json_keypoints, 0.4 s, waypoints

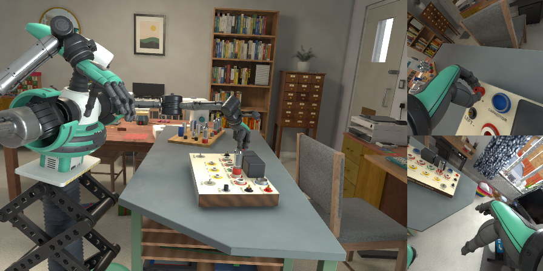R 341 -328 289, 1 0 -100, 100 0 1, 96, tips 15 -12 123, 21 106 124, 4 106 125, -13 107 122, -28 104 102. L 680 199 76, 0 -1 -100, -42 -91 1, 11, tips 15 -33 123, 23 -58 125, 6 -60 125, -10 -40 60, -21 -40 55. Base. Camera 683 -1038 433, -13 96 -24, 99 15 5
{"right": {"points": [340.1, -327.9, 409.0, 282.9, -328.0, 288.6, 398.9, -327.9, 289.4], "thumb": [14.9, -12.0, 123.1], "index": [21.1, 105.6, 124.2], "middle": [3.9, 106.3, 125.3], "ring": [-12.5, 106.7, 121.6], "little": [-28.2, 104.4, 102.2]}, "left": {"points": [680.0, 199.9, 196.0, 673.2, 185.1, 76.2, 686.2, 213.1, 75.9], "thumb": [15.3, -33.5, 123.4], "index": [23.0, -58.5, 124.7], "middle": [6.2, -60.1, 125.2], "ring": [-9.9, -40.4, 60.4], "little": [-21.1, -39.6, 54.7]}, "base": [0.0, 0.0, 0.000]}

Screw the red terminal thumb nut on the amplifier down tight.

{"right": {"points": [340.3, -327.1, 409.5, 283.0, -327.4, 289.1, 399.0, -327.4, 289.9]}, "left": {"points": [681.0, 202.0, 196.3, 670.4, 197.8, 76.5, 689.6, 203.2, 76.2], "thumb": [16.4, -49.2, 117.5], "index": [22.0, -52.3, 122.5], "middle": [6.2, -51.9, 121.1], "ring": [-9.9, -41.5, 56.6], "little": [-21.3, -40.7, 51.6]}, "base": [0.1, 0.0, 0.000]}
